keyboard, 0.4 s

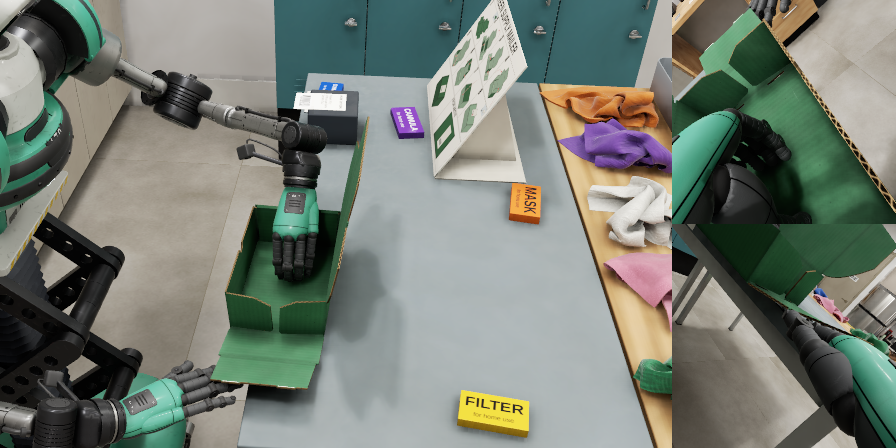R -205 963 787, 39 88 27, 72 -47 50, 28, tips 55 104 74, 26 141 100, 5 153 103, -18 145 97, -40 123 85. L -68 902 1095, 0 100 -1, 12 1 99, 52, tips 15 -13 124, 20 -78 125, 4 -82 125, -12 -83 121, -27 -86 110. Base. Camera 1719, 1 60 80, 100 -2 0

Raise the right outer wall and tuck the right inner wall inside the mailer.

R> d32 r50 w12 q14 middle 0 0 -1 ring 1 2 -1 L> z2 thumb 0 1 0
